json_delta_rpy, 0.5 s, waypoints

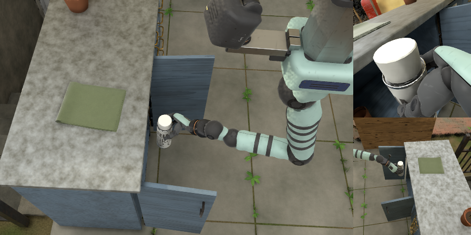R 394 -97 781, 73 30 -62, 38 -93 0, 56, tips 14 10 124, 23 79 125, 5 82 125, -14 79 122, -34 75 109. Base. Camera 321 568 2102, 2 -48 -87, -100 -8 3

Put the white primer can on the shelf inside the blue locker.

{"arm": {"position": {"x": 4.1, "y": -6.1, "z": -68.7}, "rotation": {"roll": 0.0, "pitch": 0.0, "yaw": -0.3}, "grip": 0.42, "thumb": {"thumb_x": 3.7, "thumb_y": 33.9, "thumb_z": -6.9}, "index": {"index_x": -1.0, "index_y": -18.2, "index_z": -3.8}, "middle": {"middle_x": 0.0, "middle_y": -10.9, "middle_z": -2.1}, "ring": {"ring_x": 0.1, "ring_y": -5.0, "ring_z": -0.8}, "little": {"little_x": -0.4, "little_y": 0.6, "little_z": 0.0}}, "base": {"forward": 0.0, "left": -0.1, "turn_left": 0.0}}
